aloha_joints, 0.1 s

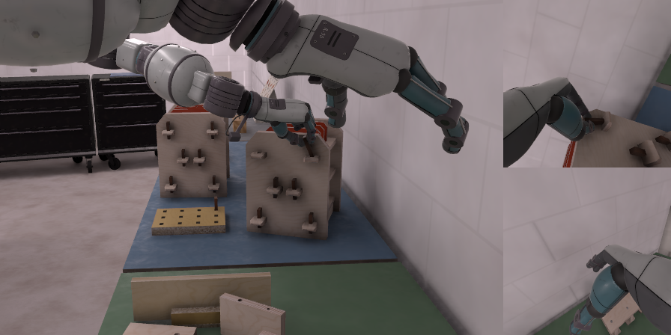R joints 117 61 -105 85 67 -40 97, 904 -433 456, 48 51 -72, 73 -69 0, 119, tips 21 -14 152, 34 129 154, 9 130 155. L joints 99 41 -101 88 10 -60 57, 933 283 283, 48 53 -69, -87 28 -39, 0, tips 23 -44 153, 25 -68 155, 9 -56 79. Torso joints 541. Base. Camera 704 -1005 565, 7 96 -26, 100 -7 -1
[1.722, 0.724, -1.771, 1.532, 0.182, -1.046, 0.990, 0.00, 0.023, -0.044, 0.153, 0.025, -0.068, 0.155, 0.009, -0.056, 0.079, 2.050, 1.066, -1.833, 1.479, 1.161, -0.694, 1.686, 1.00, 0.021, -0.014, 0.152, 0.034, 0.129, 0.154, 0.009, 0.130, 0.155, 0.541, 0.000, 0.000, 0.000]

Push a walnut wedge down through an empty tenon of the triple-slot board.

[1.774, 0.675, -1.806, 1.465, 0.357, -1.040, 0.845, 0.00, 0.026, -0.060, 0.148, 0.027, -0.052, 0.149, 0.009, -0.056, 0.079, 2.049, 1.064, -1.833, 1.476, 1.163, -0.693, 1.684, 1.00, 0.021, -0.014, 0.152, 0.034, 0.130, 0.154, 0.009, 0.130, 0.155, 0.541, 0.000, 0.000, 0.000]
